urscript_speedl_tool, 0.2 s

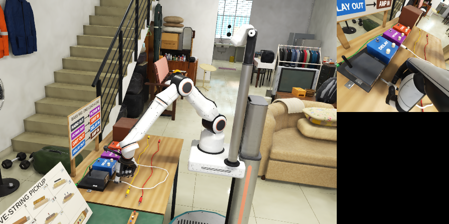R -232 874 1266, -23 94 -24, 6 26 96, 0, tips 26 51 154, 26 80 157, 9 64 89, -14 61 79, -31 59 72. Base. Camera 910, 2 33 95, 100 -6 0

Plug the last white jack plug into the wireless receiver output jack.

speedl(in_tool([0.019, 0.001, -0.001, 0.00, 0.00, 0.00]), a=5)
rq_move(255)
set_thumb([0.000, 0.000, 0.000])
set_index([0.000, 0.000, 0.000])
set_middle([0.000, 0.000, 0.000])
set_ring([0.000, 0.000, 0.000])
set_little([0.000, 0.000, 0.000])
set_base([0.000, 0.000, 0.00])
